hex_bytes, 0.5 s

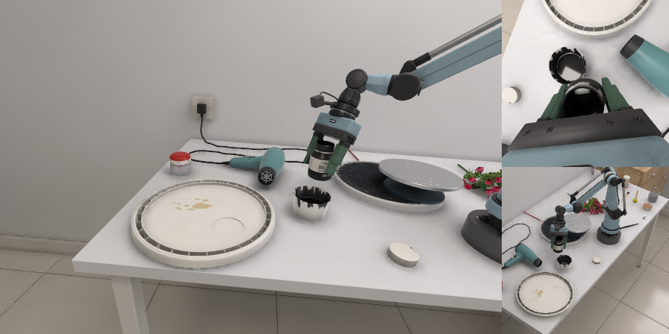R 186 230 573, -32 92 -22, -56 0 83, 61. Camera 1085, 2 40 92, 100 -6 0

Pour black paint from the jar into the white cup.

8F36D68908867FA6BF75F
